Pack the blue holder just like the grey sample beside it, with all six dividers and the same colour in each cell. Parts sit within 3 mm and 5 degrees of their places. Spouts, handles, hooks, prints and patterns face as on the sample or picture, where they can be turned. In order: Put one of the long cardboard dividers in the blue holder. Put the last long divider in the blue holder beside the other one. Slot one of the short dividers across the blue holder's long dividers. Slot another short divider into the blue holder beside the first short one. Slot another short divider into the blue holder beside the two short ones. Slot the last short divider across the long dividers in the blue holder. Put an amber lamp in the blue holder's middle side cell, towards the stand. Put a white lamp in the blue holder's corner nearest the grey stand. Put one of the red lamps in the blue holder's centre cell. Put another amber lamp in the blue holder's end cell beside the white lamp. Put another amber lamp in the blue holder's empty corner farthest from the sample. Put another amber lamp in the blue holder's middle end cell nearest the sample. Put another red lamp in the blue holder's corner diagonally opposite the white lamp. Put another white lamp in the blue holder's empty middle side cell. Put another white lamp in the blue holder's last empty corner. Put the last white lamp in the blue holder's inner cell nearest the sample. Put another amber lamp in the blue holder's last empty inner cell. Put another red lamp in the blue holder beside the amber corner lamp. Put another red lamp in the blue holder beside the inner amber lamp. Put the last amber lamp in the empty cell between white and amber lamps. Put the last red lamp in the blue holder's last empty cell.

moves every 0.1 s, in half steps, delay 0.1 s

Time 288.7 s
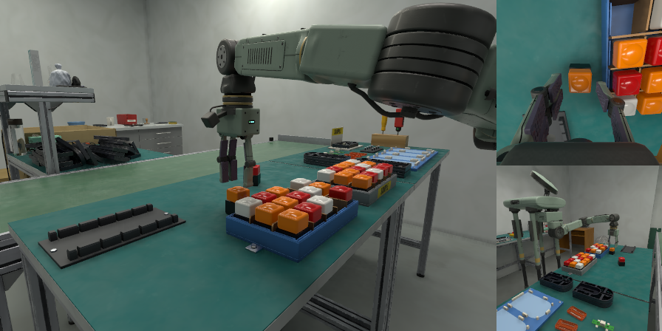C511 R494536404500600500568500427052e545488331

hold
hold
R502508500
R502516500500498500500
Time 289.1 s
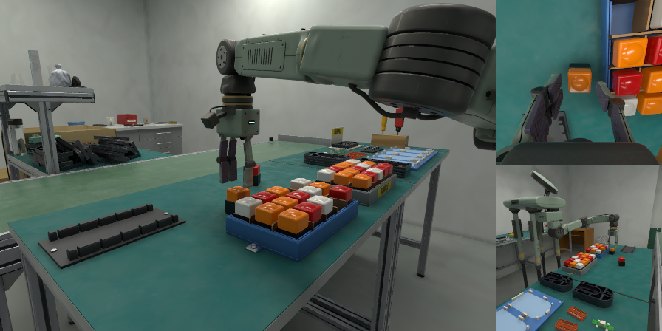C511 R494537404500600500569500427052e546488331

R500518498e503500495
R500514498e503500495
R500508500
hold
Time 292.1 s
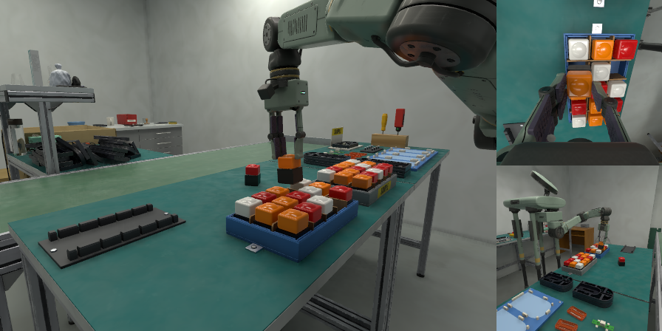C511 R522524409508599492576489436038e550476331

hold
R500500500
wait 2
R500502498
R499508494500500498500
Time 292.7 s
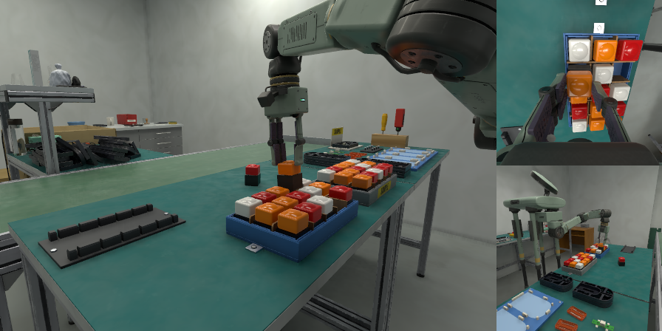C511 R522526409507599493576490435038e550477330

R499522496
R500534498
R500538500
R502536500
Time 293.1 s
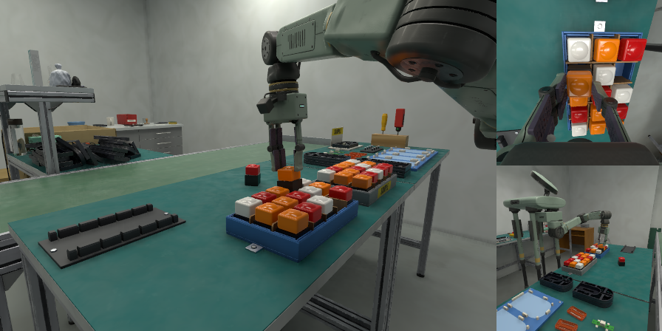C511 R522531409508599492576489436038e549479329

R502528500e499510496
R502522498e501506496
R500512498e502502498
R500508500500500500514
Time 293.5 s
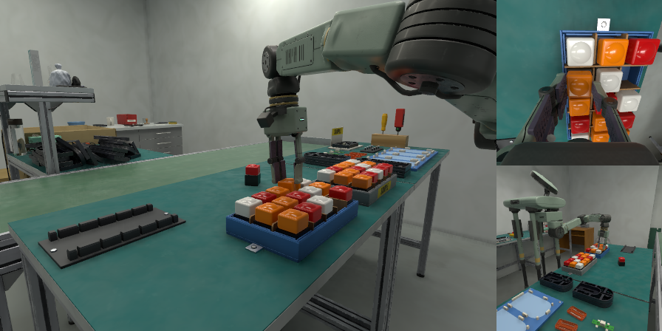C511 R522537408508599492576489436038e549482329

hold
hold
hold
hold
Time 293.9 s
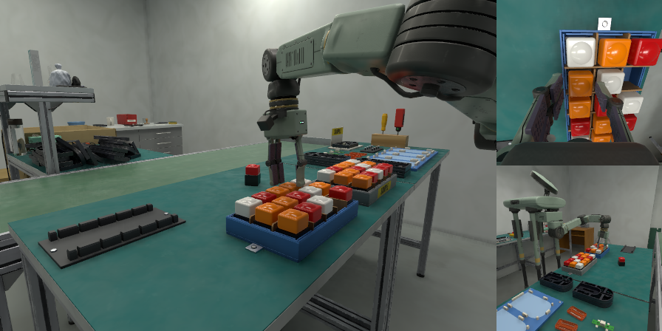C511 R522538408508599492576489436052e549482328

hold
R498488502
R496474511500498500500
R487472541500490502500
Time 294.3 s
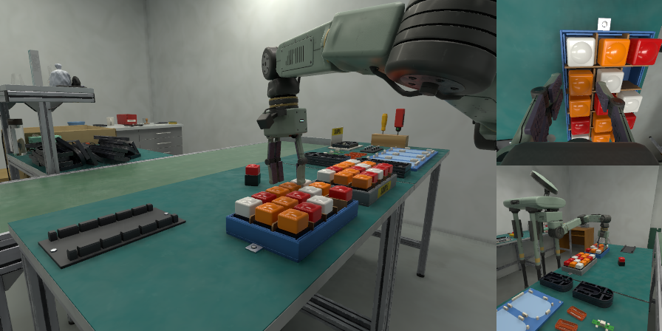C511 R522536409508599492576489436052e549482329

R477480575501482504500e466482561
R469492597503476506500e460482580
R465496608503474508500e459484591
R465500608503474508500e462492594
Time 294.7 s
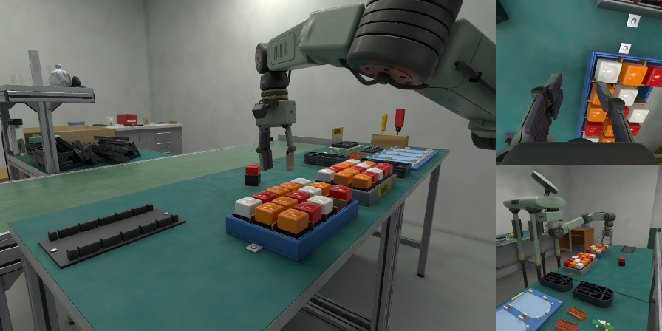C511 R516533425506600495584492447052e543478341

R463502610503472506500e467496597
R463504610503472506500e473500598
R463504610505472507500e479502597
R466508604505474507500e485504594
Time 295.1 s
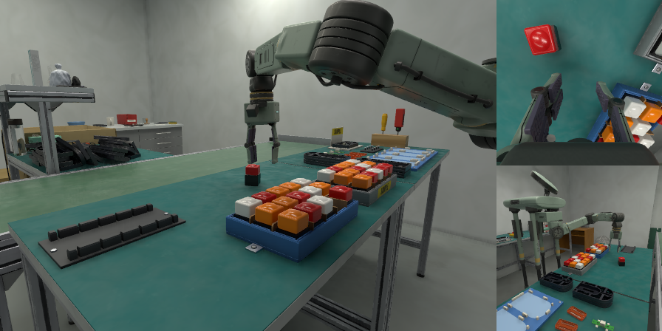C511 R509533449504600497593496464052e535477362

R468512591503478506500e491506585
R477516563503486504500
R486518535503492504500
R494514511
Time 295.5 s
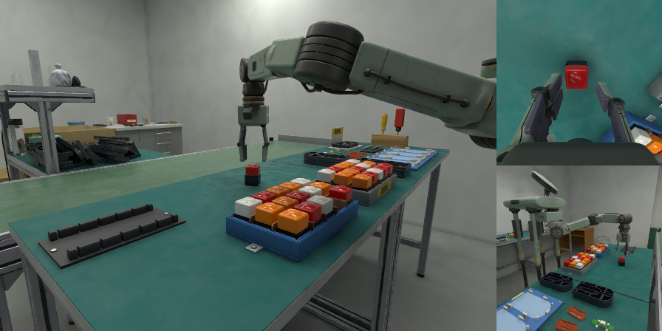C511 R503536465501600499597499477052e533479380

hold
hold
R500500500
hold
R500508498
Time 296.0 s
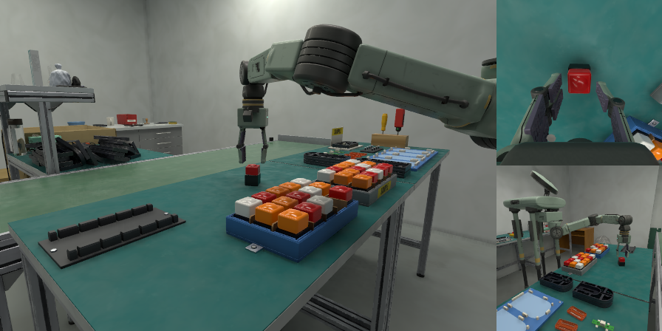C511 R503537466500600500598500478052e532480381

R500514498
R500518498500502500500
R500514500
R500508500
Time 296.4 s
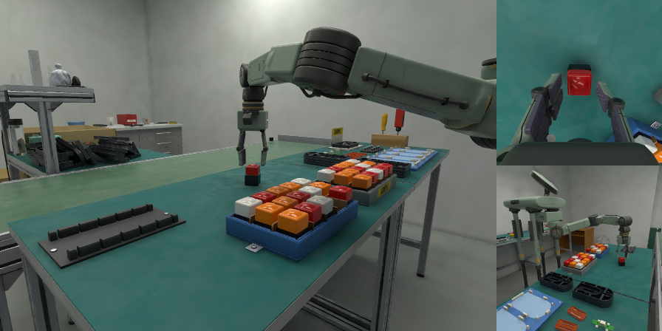C511 R503539466500600500597500478052e532481380

hold
hold
R500500500500500500460
R500500500500500500460
R500500500500500500460
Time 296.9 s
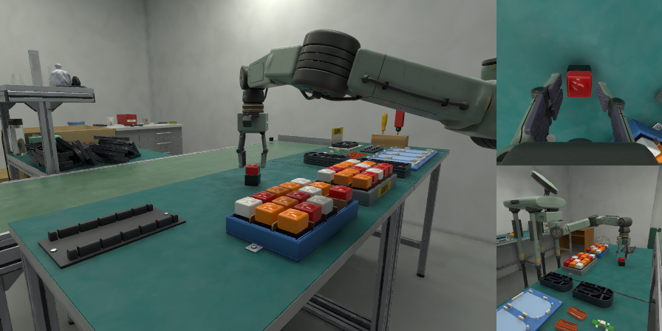C511 R503540466500600500597500477052e532482380

R500500500502500500460
R500500500502500500460
hold
hold
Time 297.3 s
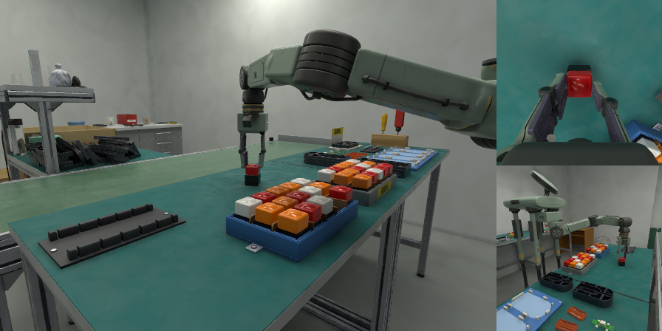C511 R503540466500600500597500477038e532482380

hold
hold
hold
R502486500
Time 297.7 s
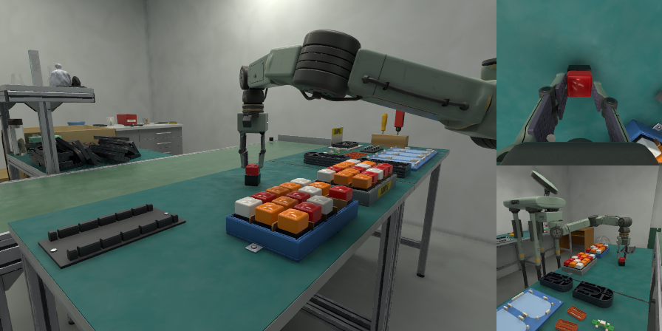C511 R503540466500600500597500477038e532482380

R502468498
R504442489500500502500e509468492
R510420478500502502500e513456483
R521410460500508502500e518452462
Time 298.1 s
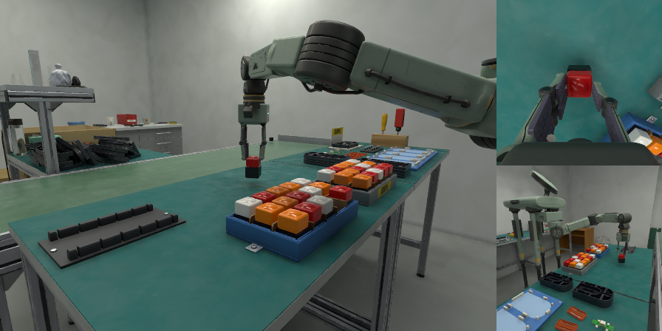C511 R504532464499600501597501477038e533479379

R532416443500512500500e520456443
R541432425500514502500e524464420
R547450412502516502500e528476406
R552468403502518502500e532488395
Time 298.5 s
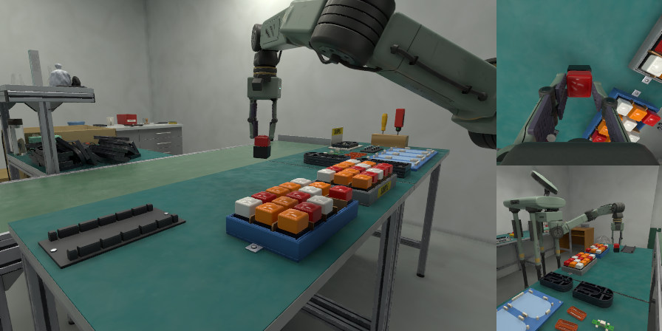C511 R511515451497600502595503469038e537469367

R553482401500518500500e534496398
R553492399500518502500e540506395
R555498399500518502500e546514394
R555500401500518502500e549522398
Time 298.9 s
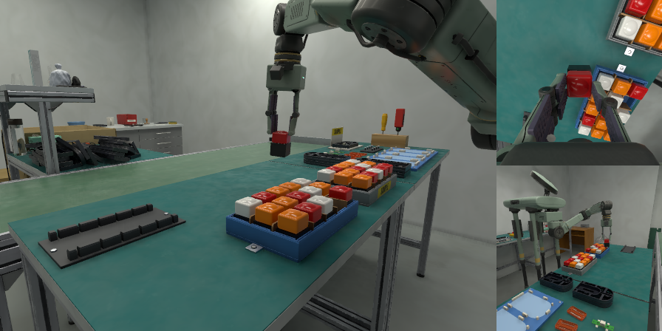C511 R522512430495600504590506457038e545468344

R555502399500520502500e555528399
R554502397502520502500e563534401
R553502399500518502500e567540409
R553508401500518502500e574542413
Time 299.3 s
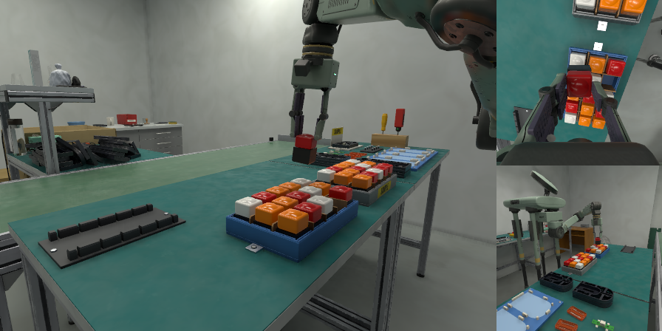C511 R534512409493600507583510445038e557474323

R550520406500518502500e593528416
R538546430500512502500e580528435
R523570459500508500500e547540459
R507566484e516540479
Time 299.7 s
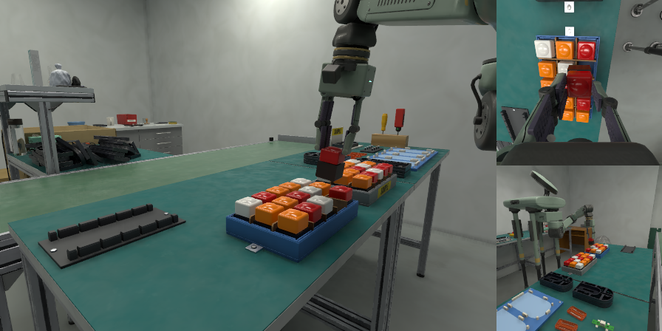C511 R543518392491599508576512437038e574481306

R501544496e504524491
R500518500
hold
R500500500
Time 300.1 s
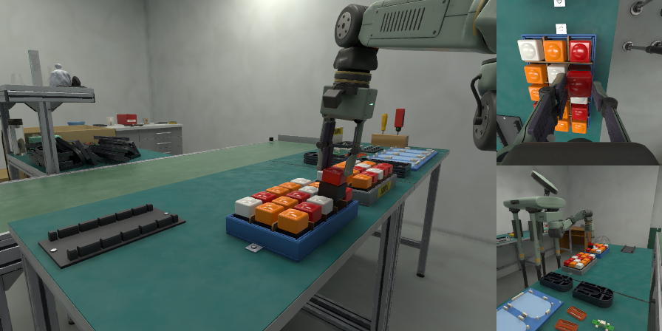C511 R543526391492599508576511436038e576486303

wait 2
R500502498
R499508494
R499520494
R500534498
R498538502
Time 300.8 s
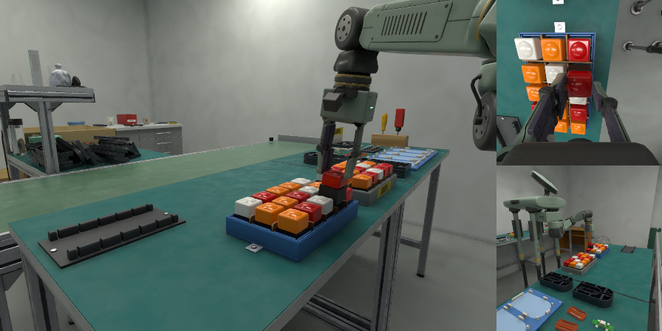C511 R543528390492599508576511436038e577488302

R498536502
R498528502e502506498
R500520500e502504500
R500512500e500504500
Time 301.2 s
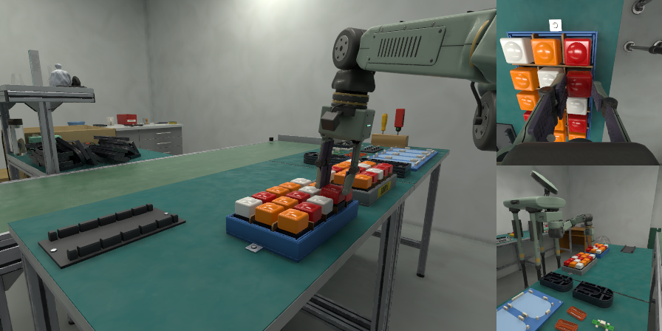C511 R543536391492599508576511436038e577492302

R500508500500500500514
hold
hold
hold
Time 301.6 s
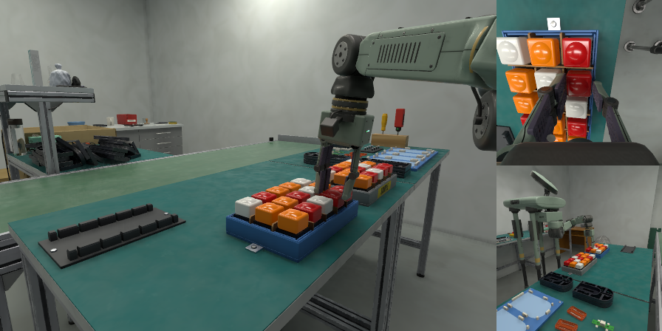C511 R543538390492599508576511436043e577493301

hold
hold
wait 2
R500486500498500500500
R500470500498500498540
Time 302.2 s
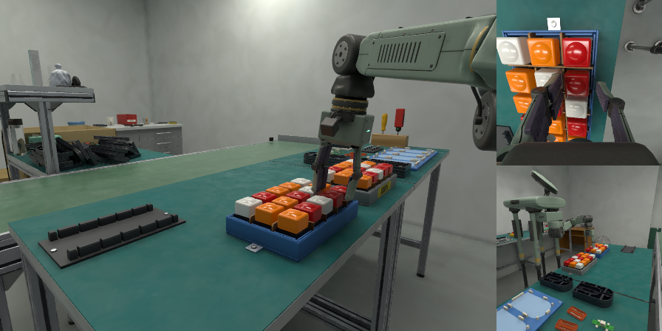C511 R543538390492599508576511436052e577493301

R500442500495500495540
R500418500493498493540e487444519
R502406500492500491540e488434524
R502410500492500491533e488442524
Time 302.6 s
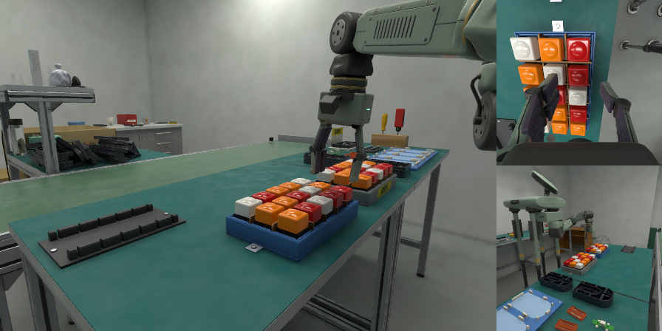C511 R543526390495600504576507436067e575485304

R500430498495500493500e492456522
R500458500
R500480500498500498500
hold
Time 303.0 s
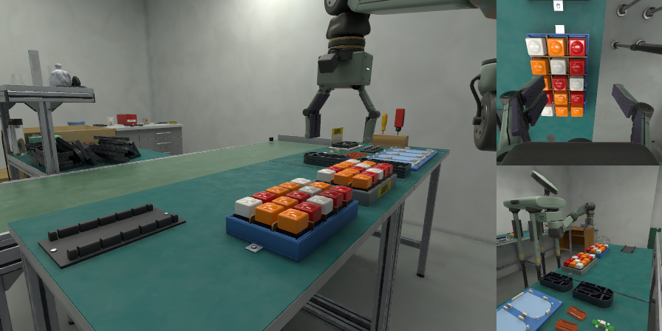C511 R543512390499600501576501435100e573476308

hold
hold
hold
hold
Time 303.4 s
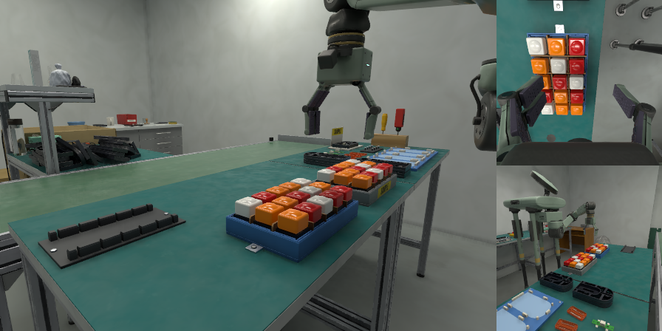C511 R543511390499600500576501435100e573475309

hold
hold
hold
hold
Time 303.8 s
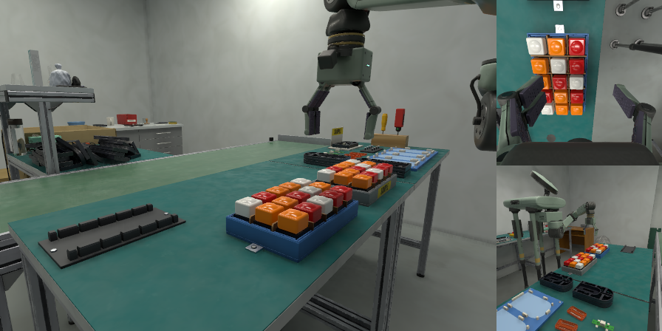C511 R543511390499600500576501435100e573475309

hold
hold
hold
hold
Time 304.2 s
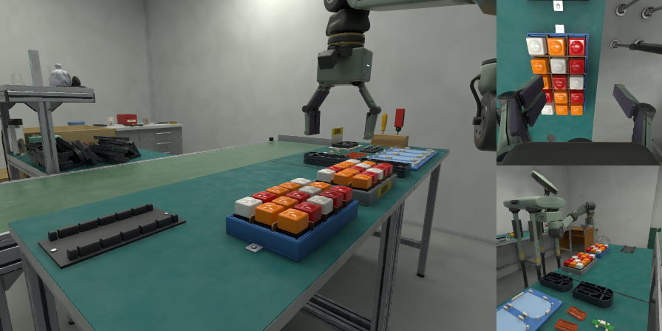C511 R543511390499600500576501435100e573475309

done
